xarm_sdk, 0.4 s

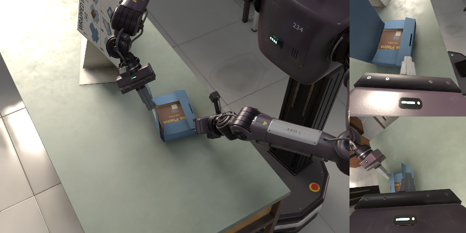R 549 -146 151, -4 62 -79, 87 -36 -33, 0. L 419 -62 47, -4 -72 -69, -93 27 -23, 0. Base. Camera 1006 610 1213, -36 -50 -79, -79 61 -2
right.set_servo_cartesian([548.7, -146.1, 151.1, -157.4, -31.7, 55.1])
right.set_gripper_position(0)
left.set_servo_cartesian([418.6, -61.8, 46.6, -161.5, -43.0, -119.2])
left.set_gripper_position(0)
base.move(0.0, 0.0, 0.0)

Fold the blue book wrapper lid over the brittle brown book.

right.set_servo_cartesian([498.5, -133.7, 138.5, -158.8, -32.1, 56.1])
right.set_gripper_position(3)
left.set_servo_cartesian([417.4, -61.4, 42.4, -162.1, -42.8, -118.8])
left.set_gripper_position(3)
